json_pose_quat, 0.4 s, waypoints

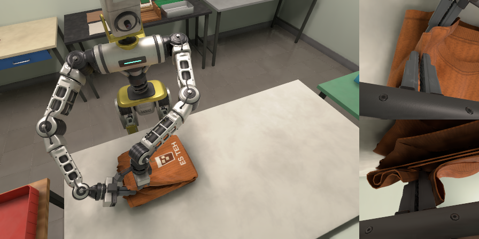R 523 -135 64, 9 88 -47, -100 9 -3, 2. L 529 -95 124, 12 -22 -97, -98 -17 -9, 5. Base. Camera 862 19 912, -61 14 -78, 27 96 -4
{"right": {"position": [0.523, -0.135, 0.064], "rotation": [0.388, -0.585, 0.627, 0.338], "gripper": 0.002}, "left": {"position": [0.529, -0.095, 0.124], "rotation": [0.046, 0.756, -0.641, 0.121], "gripper": 0.005}, "base": [0.000, 0.000, 0.000]}

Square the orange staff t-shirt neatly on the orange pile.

{"right": {"position": [0.519, -0.136, 0.064], "gripper": 0.000}, "left": {"rotation": [0.045, 0.757, -0.641, 0.121], "gripper": 0.002}}
